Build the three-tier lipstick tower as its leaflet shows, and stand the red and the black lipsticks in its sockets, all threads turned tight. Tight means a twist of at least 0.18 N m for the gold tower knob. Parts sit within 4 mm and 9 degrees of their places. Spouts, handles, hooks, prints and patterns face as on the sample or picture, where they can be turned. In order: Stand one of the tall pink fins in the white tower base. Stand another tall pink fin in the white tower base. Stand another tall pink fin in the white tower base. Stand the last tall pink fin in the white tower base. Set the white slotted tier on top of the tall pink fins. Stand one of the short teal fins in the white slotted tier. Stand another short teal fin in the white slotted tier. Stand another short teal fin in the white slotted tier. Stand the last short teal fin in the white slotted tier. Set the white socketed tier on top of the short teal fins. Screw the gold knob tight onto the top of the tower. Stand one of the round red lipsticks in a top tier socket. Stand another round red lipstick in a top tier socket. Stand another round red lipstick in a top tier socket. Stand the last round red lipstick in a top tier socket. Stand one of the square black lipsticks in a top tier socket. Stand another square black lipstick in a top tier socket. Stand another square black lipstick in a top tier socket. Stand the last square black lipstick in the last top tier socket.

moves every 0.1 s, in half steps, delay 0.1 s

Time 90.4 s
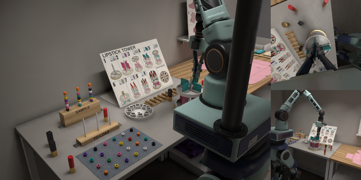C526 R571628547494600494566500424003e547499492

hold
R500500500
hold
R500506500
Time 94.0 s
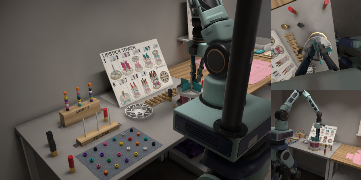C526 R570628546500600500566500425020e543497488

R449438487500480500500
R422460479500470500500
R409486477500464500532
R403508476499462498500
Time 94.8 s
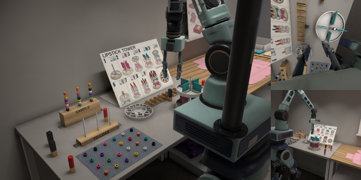C526 R534625538501600500594499465052e535493475

R418556478501462502500
R427566482501464502500
R434576484501464502500
R449584489501462502500
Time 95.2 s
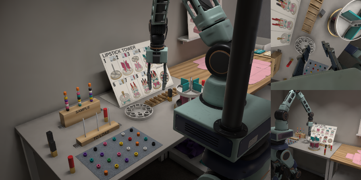C526 R517640535501600500600499493052e526500481

R464586491501466502500
R480578495501478502500
R489562499501488502500
R498532501
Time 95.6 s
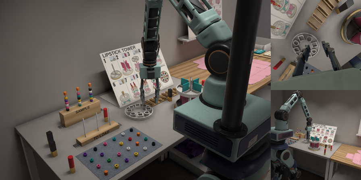C526 R511657533500600500599500511052e521510490

hold
hold
R500500500
hold
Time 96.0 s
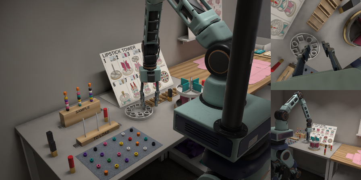C526 R512658533500600500599500512052e521511491

hold
hold
hold
hold
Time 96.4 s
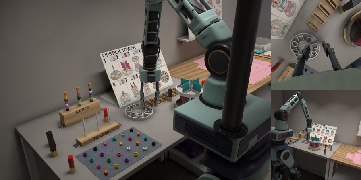C526 R512658533500600500599500512052e521511491

hold
hold
hold
hold
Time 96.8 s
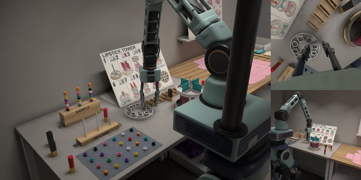C526 R512658533500600500599500512052e521511491

hold
hold
R498514494
R497528488500498500500
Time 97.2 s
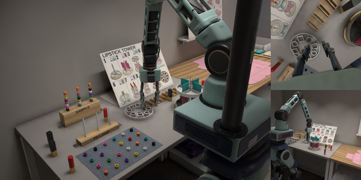C526 R511659533500600500599500512052e521511491

R498534492
R499532498
R500520500
hold
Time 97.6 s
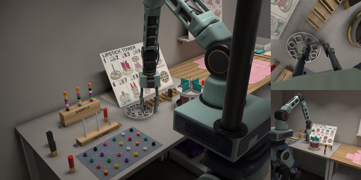C526 R511665532500600500599500513052e520515494

R500500500500500500460
R500500500500500500460
R500500500500500500460
R500502500500500500460
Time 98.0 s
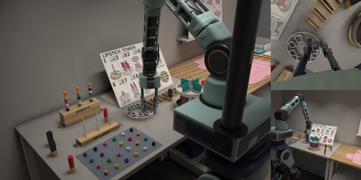C526 R511665532500600500599500513034e520515494

hold
hold
R500498500
R501480502
R507456502
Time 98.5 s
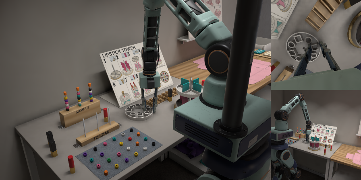C526 R511664532500600500599500513034e520514494

R523430502500502500500
R543414505500506500500e534440456
R560410507500506500500
R569414509500506500500
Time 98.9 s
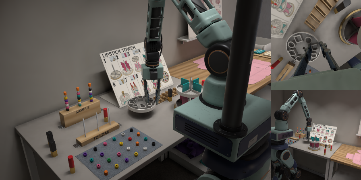C526 R518649533500600501599500510034e527502485

R575420511499508498500
R577424511498508499500
R582428511500508500500
R586432512500508500500
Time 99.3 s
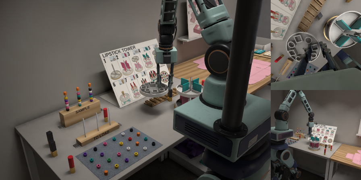C526 R534631535500600500600500505034e540492477

R586434512499508498500
R590436513499508498500
R593444515500508500500
R597452514500506500500
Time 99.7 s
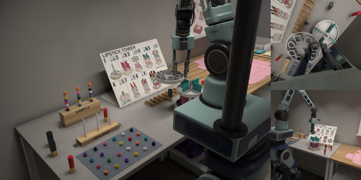C526 R554617537500600500600500499034e550487471

R601472515500506500500
R597498514500508500500
R563528510
R529544507
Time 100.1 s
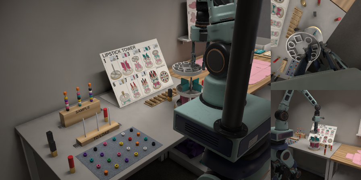C526 R574613539499600500600501493034e555487475

R506532500
R500512500
hold
hold
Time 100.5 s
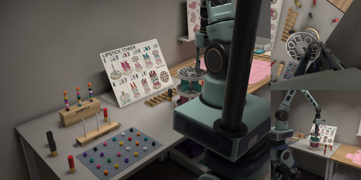C526 R576619539500600500600500494034e555489478

R500500500
R500504500
R500506500501500502500
R500508500
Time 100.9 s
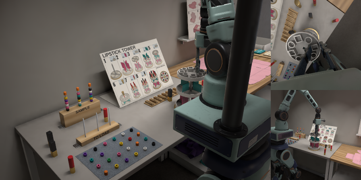C526 R576620539500600500600500494034e555489479

R500508500
R498510501
R498510501
R500510500
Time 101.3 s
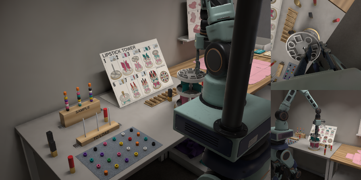C526 R576622539499600500600501494034e555490480

R502510499
R500510500
R499510498
R499510498
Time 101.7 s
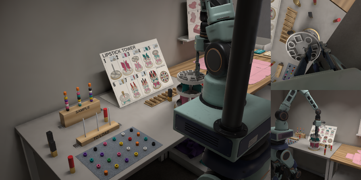C526 R576625539499600500600501494034e554491482

R500510500
R501510502
R500510500
R500510500
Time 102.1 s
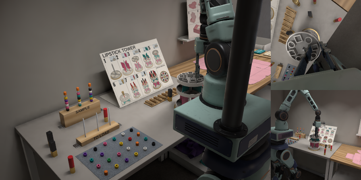C526 R576627539499600500600501494034e554492484

R498510501
R500500500
hold
hold
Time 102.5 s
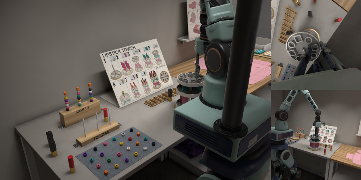C526 R576627539499600500600501494034e554492484

hold
hold
hold
R500500500500500500518
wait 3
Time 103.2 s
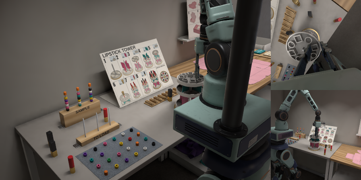C526 R576627539499600500600501494049e554492484

R498496501
R499474502
R497454513500496500500
R494456541500484500500
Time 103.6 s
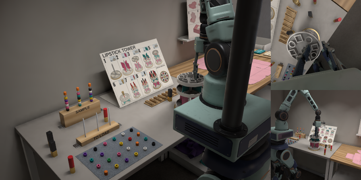C526 R576623540499600500600501494052e555490481

R491468569500470500500
R487486584500464500500
R485498585500462500494
R487508584500462500500
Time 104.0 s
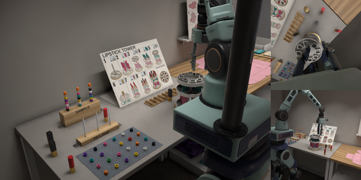C526 R574617555499600500599501516052e554495489

R490516586502462499500
R489526584502462499500
R486532580502462499500
R487540576502462501500
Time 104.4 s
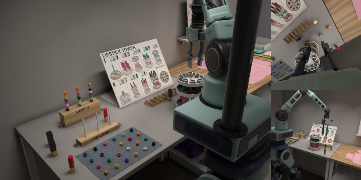C526 R572621573500600499590500544046e554506503

R490548571502462501500
R492558564502462499500
R492568556504462499500
R494574541504464501500
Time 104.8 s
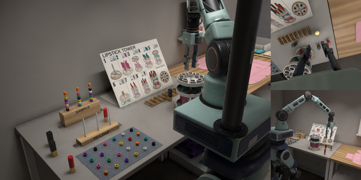C526 R570633588500600499574501568046e557519515

R496576530502466501500
R499572519502474499500
R498558509502486499500
R499532502
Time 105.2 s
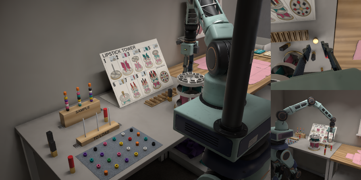C526 R569649593500600499557500582046e559530521

hold
R500500500
hold
R500502500
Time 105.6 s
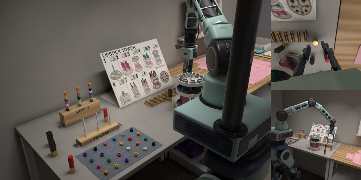C526 R569651594500600500556500583046e559531522

R494514502
R490528501
R492534500
R498532501
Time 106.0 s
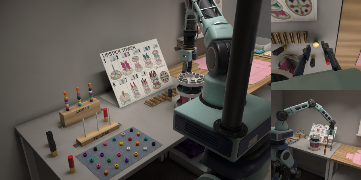C526 R568656594500600500556500583046e558534523

R501518502
hold
hold
R500500500500500500460
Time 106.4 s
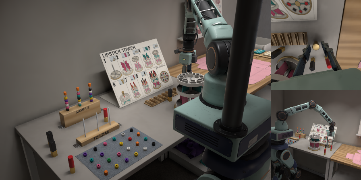C526 R568659594500600500556500583046e558536524

R500500500500500500460
R502500499500500500460
R500500500500500500463
R500500500
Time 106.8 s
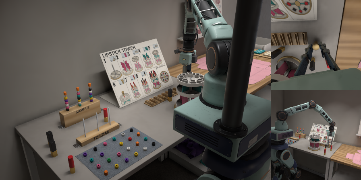C526 R568659594500600500556500583029e559536524

hold
R500494500
R500476500
R499454498500498500500
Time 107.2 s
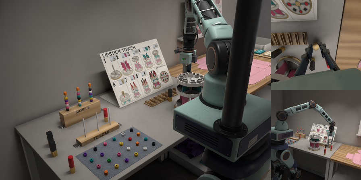C526 R568657594500600500556500583028e559534523

R499436498500488500500e495460481
R501428496500480500500
R500430492500470500500
R499438488500464500500
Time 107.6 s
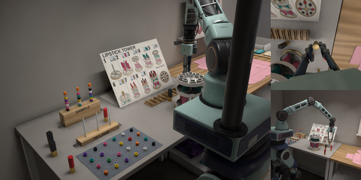C526 R568642593500600501544499590028e559525518

R500442484500462500500
R499444482500462500500
R500446475500462500500
R497446472498462501500
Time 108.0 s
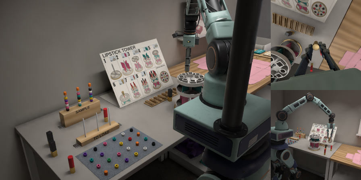C526 R567630589500600501516499599028e561515512

R498450469498464501500
R499452465500462500500
R498454461500462500500
R497456457499462498500
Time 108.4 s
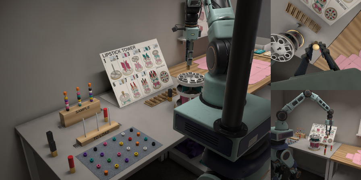C526 R567619581500600501488499599028e563505504

R496464455498464499500
R495466452498464501500
R497468449500462500500
R496472447500462500500
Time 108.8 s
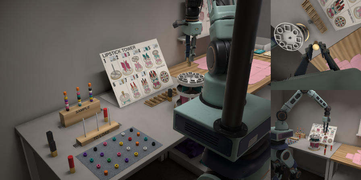C526 R566611571500600501461499592028e565497494

R498476445498462501500
R497480443498462501500
R497484441498462501500
R495488441499462498500
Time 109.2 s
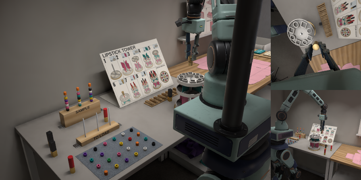C526 R565607558500600501436499577028e567490483

R497494443499462498500
R497500441498462501500
R497506441498464501500
R496516445498466501500
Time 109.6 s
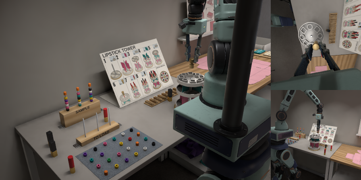C526 R564607546500600501417500555028e567485473

R497530464500478500500
R499538480
R499526490498498501500
hold
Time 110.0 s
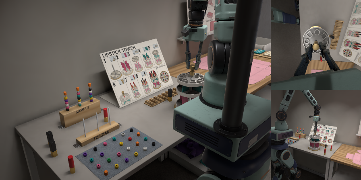C526 R563613540500600500412500547028e568485473

hold
hold
R499502502
R497504503499500496500
R497506503
